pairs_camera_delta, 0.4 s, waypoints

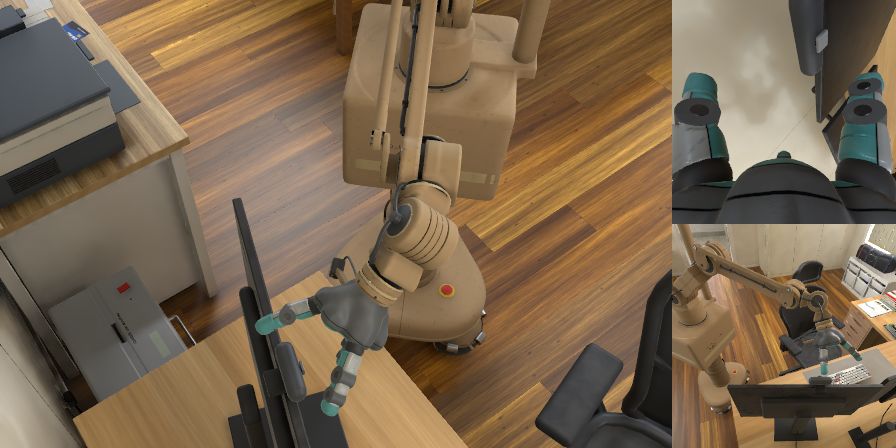R -26 178 993, -60 76 24, 79 61 2, 133, tips 0 -80 120, 70 40 120, -70 40 120. Camera 2226, -1 -59 -81

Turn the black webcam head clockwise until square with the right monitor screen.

position x=+8 y=-85 z=+9 rotation rx=+0.1 ry=+0.5 rz=-0.3 index index_x=-1 index_y=+0 index_z=+0
